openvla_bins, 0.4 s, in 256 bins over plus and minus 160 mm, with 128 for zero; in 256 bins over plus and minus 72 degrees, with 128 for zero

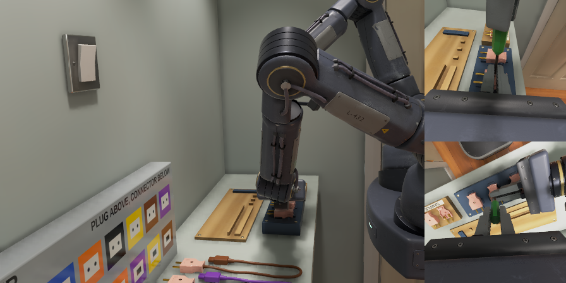R 185 46 1137, 5 98 18, -54 17 -83, 15. L 189 138 1150, 24 22 95, 97 -1 -25, 4. Base. Camera 417, -5 -98 -18

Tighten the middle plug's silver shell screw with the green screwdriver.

128 128 128 133 214 144 0 128 128 128 128 128 128 32 128 128 128
